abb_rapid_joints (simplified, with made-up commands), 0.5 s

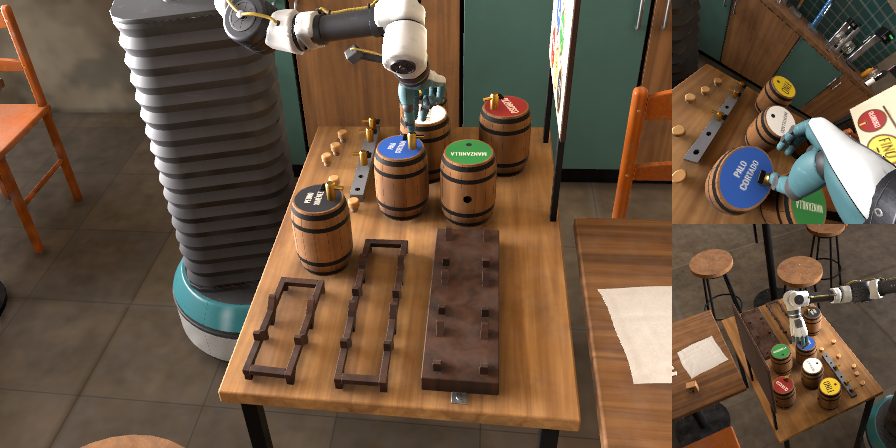R joints 32 51 59 79 -98 -82, 430 -534 200, -1 -1 -100, 44 90 -1, 34, tips 15 22 124, 24 71 125, 6 71 125, -10 41 66, -21 39 59. Torso joints 427. Base. Camera 235 -1785 918, 1 80 -60, 99 -8 -10
MoveAbsJ [32.2,51.4,59.4,78.8,-97.7,-81.9], v10, fine, tool0;
g_MoveTo 33.7;
Set_thumb [15.2,22.3,124.1];
Set_index [23.5,70.9,125.4];
Set_middle [6.0,71.2,125.1];
Set_ring [-9.8,40.7,66.3];
Set_little [-21.1,39.4,59.5];
Set_torso [427.3];
Set_base [0.0,0.0,0.0];

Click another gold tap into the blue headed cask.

MoveAbsJ [34.0,49.0,53.6,75.6,-96.7,-86.3], v50, fine, tool0;
g_MoveTo 33.6;
Set_thumb [14.7,22.8,124.3];
Set_index [23.5,70.8,125.4];
Set_middle [6.0,70.7,125.0];
Set_little [-20.8,39.4,59.6];
